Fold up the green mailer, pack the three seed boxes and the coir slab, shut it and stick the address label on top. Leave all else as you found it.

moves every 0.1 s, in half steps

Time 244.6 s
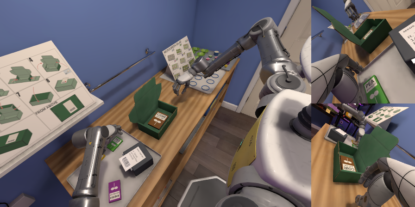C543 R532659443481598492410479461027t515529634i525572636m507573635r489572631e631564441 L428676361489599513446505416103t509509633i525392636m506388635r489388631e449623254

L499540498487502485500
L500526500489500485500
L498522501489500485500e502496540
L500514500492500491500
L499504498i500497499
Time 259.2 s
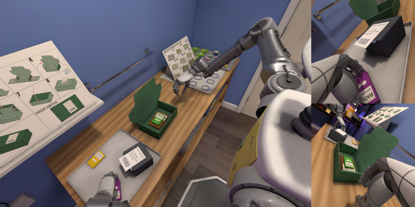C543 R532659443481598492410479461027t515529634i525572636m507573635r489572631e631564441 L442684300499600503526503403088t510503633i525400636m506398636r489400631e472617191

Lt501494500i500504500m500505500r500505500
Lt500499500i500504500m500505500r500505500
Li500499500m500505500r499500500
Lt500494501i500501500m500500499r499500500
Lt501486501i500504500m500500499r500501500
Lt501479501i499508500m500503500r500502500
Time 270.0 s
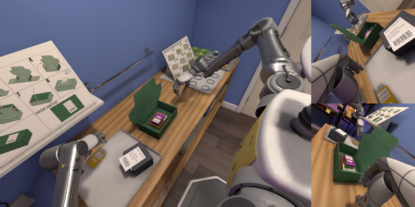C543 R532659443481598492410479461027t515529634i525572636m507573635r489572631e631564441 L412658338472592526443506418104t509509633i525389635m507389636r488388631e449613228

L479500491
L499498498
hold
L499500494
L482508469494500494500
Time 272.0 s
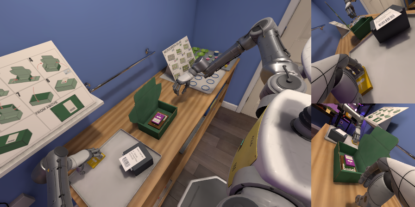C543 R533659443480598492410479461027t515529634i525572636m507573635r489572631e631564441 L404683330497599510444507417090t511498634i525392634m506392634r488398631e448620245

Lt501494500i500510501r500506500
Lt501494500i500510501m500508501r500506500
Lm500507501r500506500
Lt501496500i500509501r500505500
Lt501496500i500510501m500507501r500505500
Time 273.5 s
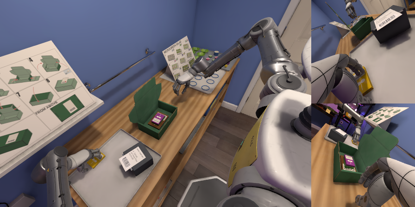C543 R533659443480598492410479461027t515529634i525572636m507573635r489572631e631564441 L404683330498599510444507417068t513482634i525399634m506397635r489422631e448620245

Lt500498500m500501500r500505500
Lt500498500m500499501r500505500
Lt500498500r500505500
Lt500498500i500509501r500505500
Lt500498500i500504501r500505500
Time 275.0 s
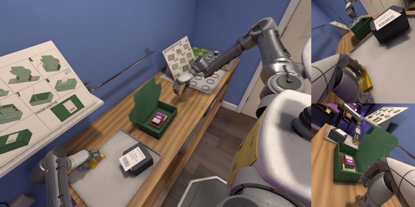C543 R532659443480598492410479461027t515529634i525572636m507573635r489572631e631564441 L404683329498599510444507417058t515471634i525397635m506396635r489445631e448620245

Lt500499500m500501500
Lt500499500
Lt500498500
hold
hold
Lt500498500
hold
Lt500498500
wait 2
Lt500499500
hold
Lt500499500
hold
Lt500499501
hold
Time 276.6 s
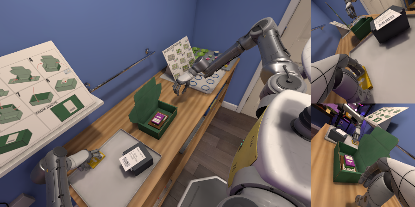C543 R532659443480598492410479461027t515529634i525572636m507573635r489572631e631564441 L403683329498599510444507417053t516465634i525397635m506396635r489445631e448620245

Lt500498500
Lt501495500
L502516496
hold
Lt500498499i500504501m500502501r500487502
Lt500494497i500507501m501504501r500459500
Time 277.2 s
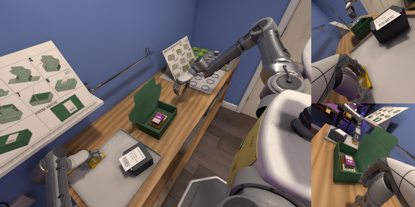C543 R532659443480598492410479461027t515529634i525572636m507573635r489572631e631564441 L404683329498599510444507417049t517461635i524396635m506396635r489442632e448620244

Lt500494497
L501514497t500494498
L502494496499500510500t500495499
L504470495505500518500t500496499
L505442493517498530500t500497499
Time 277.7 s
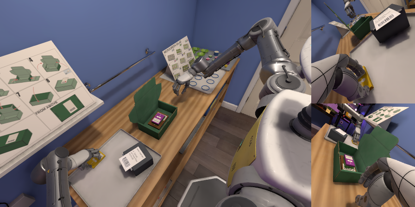C543 R532659443481598492410479461027t515529634i525572636m507573635r489572631e631564441 L403681329493599512444505417039t518456633i524402636m507399636r489404631e448619240

L508426491526498538500t500498499i500502500
L509448492520500528500t498510502i501500500m500501500r500501500
L505480497509502511500t499508502i501503500m500504500r500505500
Li500504500m500505500
L498500501500500500500t499505501m500505500r500505500
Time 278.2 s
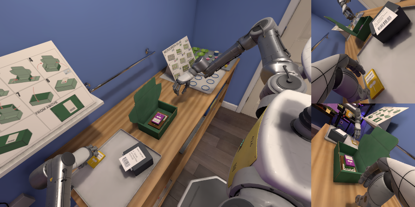C543 R532659443481598492410479461027t515529634i525572636m507573635r489572631e631564441 L404671329475594524443505418042t516463634i525406636m507403636r489408631e450617228

Li500504500m500505500r500505500
Lt500503500i500504500m500505500r500505500
Lt499505500i500504500m500505500r500505500
Li500504500m500505500r500505500
Li500505500m500505500r500505500
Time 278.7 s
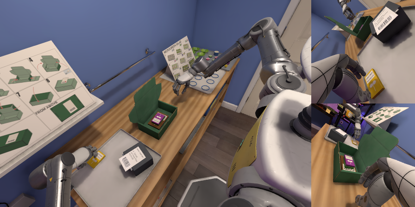C543 R532659443481598492410479461027t515529634i525572636m507573635r489572631e631564441 L404670329475594523444505418042t515469635i525411636m507410636r489414631e450617227

Li500505500m500505500r500505500
Li500505500m500505500r500505500
Li500506500m500506500r500505500
Li500506500m500506500r500505500
Li500506500m500506500r500505500
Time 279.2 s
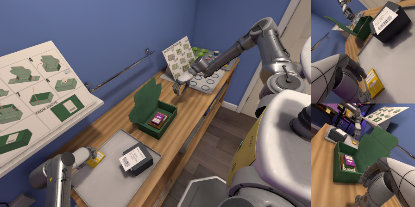C543 R532659443481598492410479461027t515529634i525572636m507573635r489572631e631564441 L404670329475594523444505418034t515471635i525421636m507419636r489423631e450617228

Li500506500m500506500r500505500
Li500506500m500506500r500505500
Li500506500m500506500r500505500
Li500506500m500506500r500505500
Li500506500m500506500r500505500
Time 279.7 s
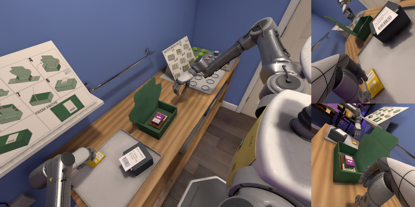C543 R532659443481598492410479461027t515529634i525572636m507573635r489572631e631564441 L404670329475594523444505418026t515471635i525429636m507428636r489431631e450617228

Li500506500m500506500r500505500
Li500507500m500506500r500505500
Li500507500m500506500r500505500
Li500507499m500506499r500505500
Li500507499m500506499r500505500
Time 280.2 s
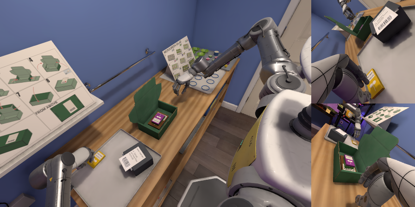C543 R532659443481598492410479461027t515529634i525572636m507573635r489572631e631564441 L404670329475594523444505418015t515471635i525441636m507439636r489439632e450617228

Lm500506500r500506500
Lm500505500r500504500
Lt501491498i499502499m500500499
Lt502483496i499506498m500501498
Lt501495500i500500501m500501501
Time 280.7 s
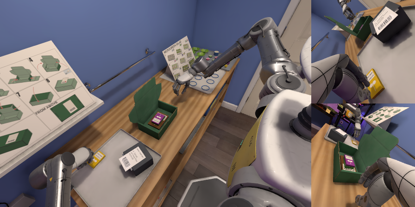C543 R532659443481598492410479461027t515529634i525572636m507573635r489572631e631564441 L404670329475594523444505418001t516463633i524447634m507444634r489445632e450617228

Lt500498501
Li500495501m500496501r500495500
L504500502t500502501i500490500m500490500r500492499
L507504508499500498500t499506500i500486501m500487500r500488500
L509504511t499509500i500485500m500487500r500487500
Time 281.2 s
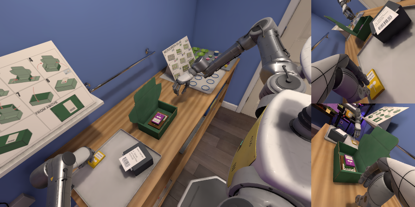C543 R532659443481598492410479461027t515529634i525572636m507573635r489572631e631564441 L404671330475594523444505418010t516464634i524438636m507436636r489437631e450617228

L509504511499500498500t498511500i500486499m500489500r500489500
L510504510499500498500t498511500i500488499m500489500r500488500
L510504510498500497500t498511500i500489499m500489500r500488500e496498516
L509504511t498511500i500489500m500489500r500488500
L509504511496500498500t498511500i500489500m500489500r500489500
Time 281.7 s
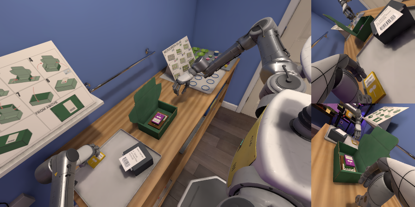C543 R532659443481598492410479461027t515529634i525572636m507573635r489572631e631564441 L406672333477595522444505418043t514478634i524420635m507419635r489419631e450617231

L510506513t498511500i500489500m500489500r500489500
L509504511499500498500t498511500i500489500m500489500r500489500
L509504511499500498500t498511499i500489500m500489500r500489500
L509504511498500497500t500503500i500499500m499500500r500501500
L507504508t500500499i501500500m499500500r500501500
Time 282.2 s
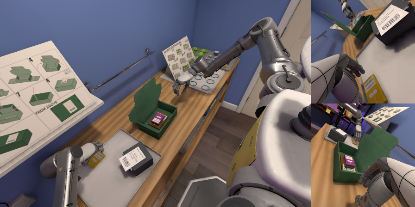C543 R532659443481598492410479461027t515529634i525572636m507573635r489572631e631564441 L408674336480596520444505417077t511496634i525402636m507402636r489402631e449618234

Lt500502500i500498500m500498500r500498500
Lt499507500i500492500m500492500r500491500
Lt498510500i500490500m500490500r500489500
Lt498510500i500490500m500489500r500490500
L502498499t499508499i500492499m500491499r500492500
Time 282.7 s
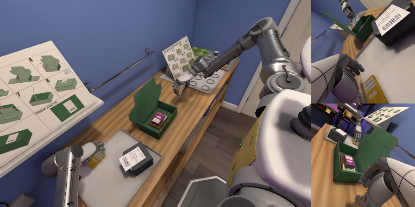C543 R532659443481598492410479461027t515529634i525572636m507573635r489572631e631564441 L409675337480596520444505417096t509505634i525392636m506393636r489393632e449619235

hold
Lm500498500
hold
hold
L501514497496500493500
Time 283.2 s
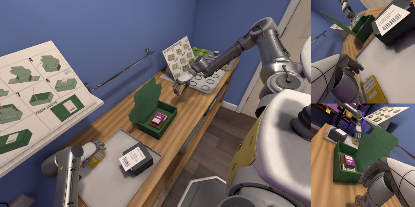C543 R532659443481598492410479461027t515529634i525572636m507573635r489572631e631564441 L409675337480596519444505417104t509509633i525388635m506388635r489388632e449619235

L501532497491500489500
L500536500489500485500
L498528501488500484500
L498524501487500485500
L500522500488500486500
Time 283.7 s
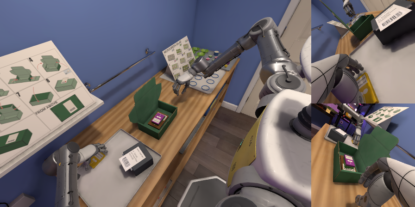C543 R532659443481598492410479461027t515529634i525572636m507573635r489572631e631564441 L409683337494599509444504417104t509509633i525388635m506388636r489388632e448621244

L502512499
hold
L501498497500500500500
Lt501496501i500504501m500501500r500501500
Lt501493501i500508501m500505500r500504500
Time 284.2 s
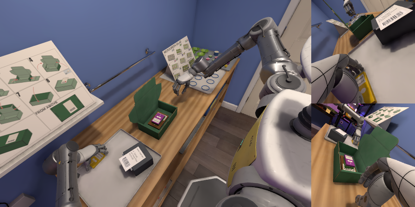C543 R532659443481598492410479461027t515529634i525572636m507573635r489572631e631564441 L409685337496600507444504417102t509508633i525391635m506389635r489389632e448621247

Lr500504500
Lt501495500i500505500m500505500r500504500
Lt501495500i500504500m500505500r500504500
Lt501495500i500504500m500505500r500504500
Lt501494501i500504500m500505500r500504500
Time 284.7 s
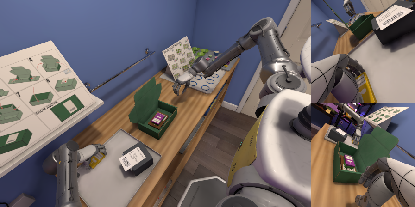C543 R532659443481598492410479461027t515529634i525572636m507573635r489572631e631564441 L409684337496600507444504417087t510502633i525400636m506397635r489396631e448621247

Lt501493501i500504500m500505500r500504500
Li500504500m500505500r500505500
Lt500499500i500499500m500505500r500505500
Li500499500m501500500r500505500
Lt500492501i500503500m500501500r500505500
Lt501484501i500508500m500503500
Lt501480501i499510501m500505500
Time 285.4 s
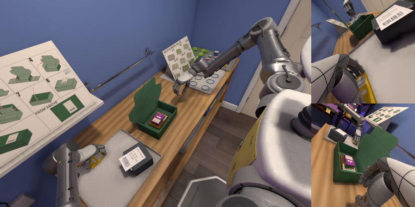C543 R532659443481598492410479461027t515529634i525572636m507573635r489572631e631564441 L409684337496600507444504417082t510500634i525403635m506402636r489404631e448621247

Lt501481500i499509500
Lt501480500i499509500m500506499r500503500
L502502499t500481500
Lt500481500
Lt500481500
Lt500481500m500505500r500503500
Lt500481500
Lt500481500
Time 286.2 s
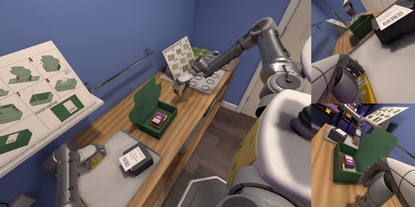C543 R532659443481598492410479461027t515529634i525572636m507573635r489572631e631564441 L409684337496600507444504417080t510499634i525404635m507403635r489404631e448621247

Lt500481500
L501504497t500481500
L501500497503500501500t500481500
L502480496510500510500t500481500
L506460494516500521500t500481500
L514448488514500517500t500481500i500510500r500503500
L519452485507500508500t499482500e499478462
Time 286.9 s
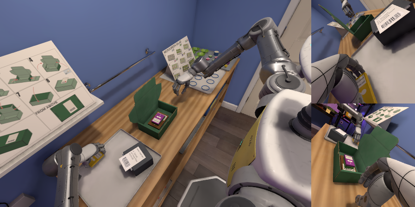C543 R532659443481598492410479461027t515529634i525572636m507573635r489572631e631564441 L409679336486598514444504417079t511498634i525403635m507402636r489405631e449620238

L522456485t499482500
L518462487t499482500r500502500
L513476490t499481500
Lt499481500
Lt499481500
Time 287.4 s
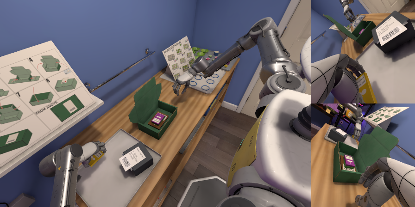C543 R532659443481598492410479461027t515529634i525572636m507573635r489572631e631564441 L413670334485598515444504417079t511498634i525403635m507402636r489407631e449615232

Lt499482500m500506499
Lt499482500
Lt499481500
L502496499t499481500
Lt499481500
Lt499482500
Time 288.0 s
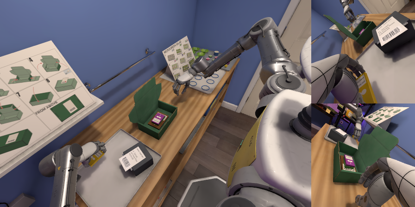C543 R532659443481598492410479461027t515529634i525572636m507573635r489572631e631564441 L413670334485598515444504417079t511498634i525403635m507402635r489408631e449615232

Lt499482500i499510500
Lt499481500
Lt499481500
L501484497501500502500t499481500
L502462496505500504500t499482500
L503442498507500508500t499482500
L503438498507500508500t499482500
L523448508502500503500t499481500
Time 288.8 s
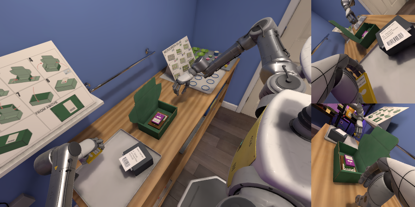C543 R532659443481598492410479461027t515529634i525572636m507573635r489572631e631564441 L413662334481597518444505417079t511498634i525403635m507402635r489408631e448611229

L560472524496500493500t499481500
L590490536490500487500t499482500
L599494540489500485500t499482500e493498527
L599494540489500485500t499482500
L599494540489498485500t499482500
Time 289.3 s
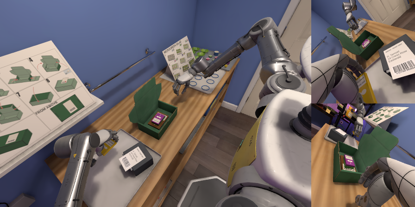C543 R532659443481598492410479461027t515529634i525572636m507573635r489572631e631564441 L434657342489599512445504417079t511498634i525403635m507402635r489408631e447610233

L599494540491498484500t499482500
L599494540492500486500t499482500
L592494549494500490500t499482500
L581498564t499482500
L570502575t499482500
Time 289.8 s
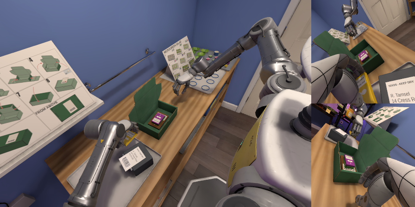C543 R532659443481598492410479461027t515529634i525572636m507573635r489572631e631564441 L458656355499600505446503416079t511498634i525403635m507402635r489408631e446613246

L567504581t499482500
L567502581t499482500
L566502580503500501500t499482500
L568502579t499482500
L568502579504498502500t498482500
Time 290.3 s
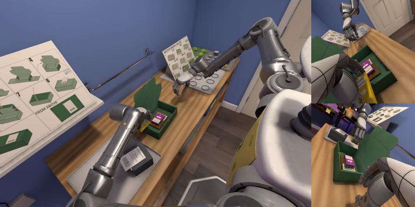C543 R532659443481598492410479461027t515529634i525572636m507573635r489572631e631564441 L476657377499600505446503416079t511498634i525403635m507402635r489408631e448619269

L566502580t498482500
L566502580t498482500
L566502580t498482500
L566504580t498482500
L552514562504500502500t498482500i498510500r501501500
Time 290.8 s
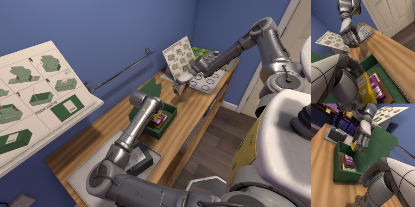C543 R532659443481598492410479461027t515529634i525572636m507573635r489572631e631564441 L493658398498600505447503416079t511498634i525403635m507402635r489408631e455621292

L527534531t498482500
L505550504t498482500
L497556495t498482500
L497550495t498482500r500500501
L501536497t498482500
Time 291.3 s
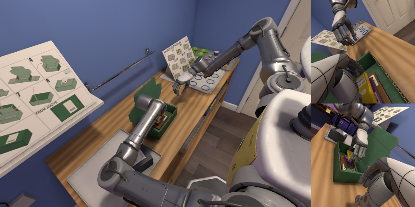C543 R532659443481598492410479461027t515529634i525572636m507573635r489572631e631564441 L496670403498600506446504416079t511498634i525403635m507402635r489408631e460628295

L501526497t498482500i499510500
L501524497t498482500
L501520497t498482500
Lt498481500
Lt498482500
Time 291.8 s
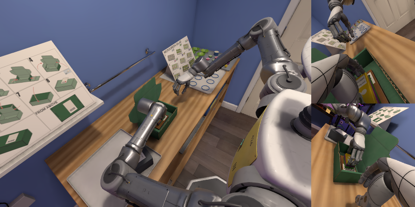C543 R532659443480598492410479461027t515529634i525572636m507573635r489572631e631564441 L496675403497600508447505416079t511498634i524403635m507403635r490408631e461631294

Lt498482500
Lt498482500i500510500r499500500
Lt498482500
Lt499491501i500505501m500503500
Lt500499500i499500500m500500501r500500501
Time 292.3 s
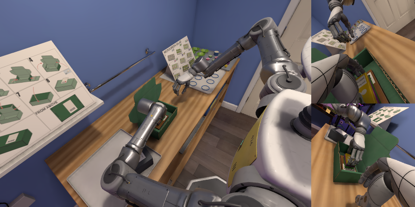C543 R532659443481598492410479461027t515529634i525572636m507573635r489572631e631564441 L496675403497600508446505416082t510500633i524402635m507402636r490408631e461631294

Lt500501500i500499500m500499500r500499501
hold
Li500499500m500499500r500498500
Lt500501500i500499500m500499500r500497500
Lt499504500i500495500m500495500r500493500
Lt499507500i500491500m500491500r499488500
Li500490500m500490500r499483500
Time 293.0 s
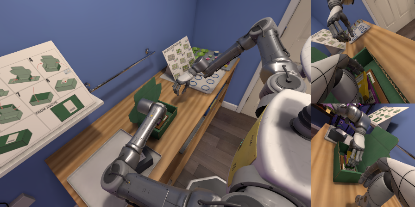C543 R532659443481598492410479461027t515529634i525572636m507573635r489572631e631564441 L496676403498600507447505416097t509507633i525394635m507394635r489398631e461631294

Lt500502500i500495500m500495500r499485500
Lr499492500
Li500501500m499501500r500500501
Lr500503501
Lr500503500
L499496498r500502500
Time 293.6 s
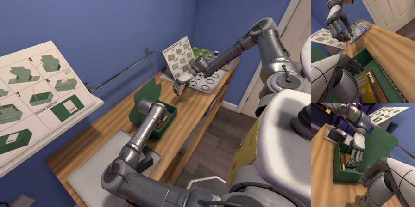C543 R532659443481598492410479461027t515529634i525572636m507573635r489572631e631564441 L496676403497600506447504416100t509507633i525391635m506391635r489390631e461631294

hold
hold
hold
L501486497
L501468497e491478508
L501450497
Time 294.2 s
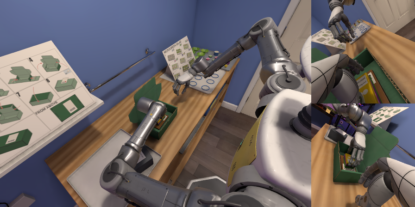C543 R532659443481598492410479461027t515529634i525572636m507573635r489572631e631564441 L496673403497600506447504416100t509507633i525391635m506391635r489391631e460629295

L501440497
L501436497
L501434497
L501448497
L501472497
